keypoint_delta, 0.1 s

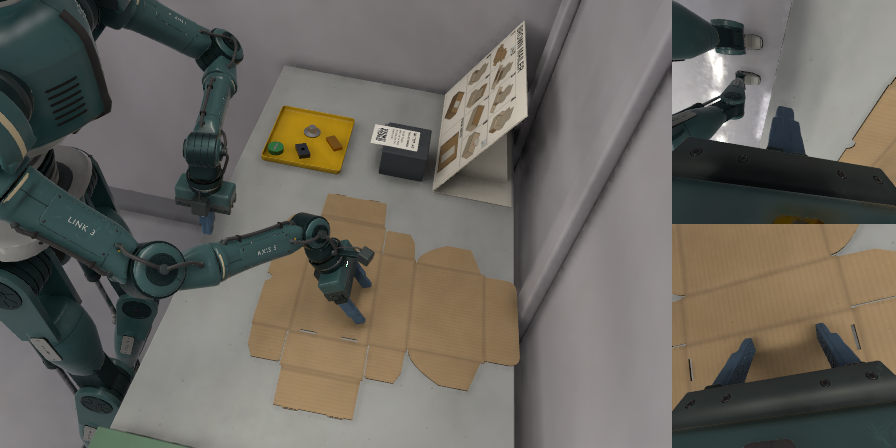R 135 997 745, 55 83 -10, -17 0 -98, 80. L -188 961 885, -3 100 0, 99 3 -17, 0. Base. Camera 1016, 6 72 69, 100 -8 0

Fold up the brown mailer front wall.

R486501501479511501481513510 L501501500500499500500499500 B500500500
